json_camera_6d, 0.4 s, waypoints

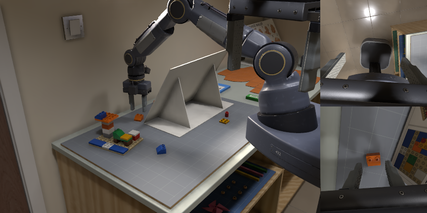R -93 7 1295, 3 92 39, 92 12 -36, 45. L 147 -50 418, 3 92 39, -56 -31 77, 110. Base. Camera 577, -3 -92 -39
{"right": {"position": [-0.093, 0.007, 1.295], "rotation": [0.382, -0.373, 0.845, 0.924, 0.123, -0.363], "gripper": 0.045}, "left": {"position": [0.147, -0.050, 0.418], "rotation": [-0.830, 0.240, -0.503, -0.556, -0.313, 0.770], "gripper": 0.110}, "base": [0.000, 0.000, 0.000]}

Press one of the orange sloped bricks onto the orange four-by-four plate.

{"right": {"position": [-0.093, 0.011, 1.297], "rotation": [0.378, -0.376, 0.846, 0.925, 0.123, -0.359], "gripper": 0.045}, "left": {"position": [0.147, -0.049, 0.418], "rotation": [-0.830, 0.240, -0.503, -0.556, -0.314, 0.769], "gripper": 0.110}, "base": [0.000, 0.000, 0.000]}
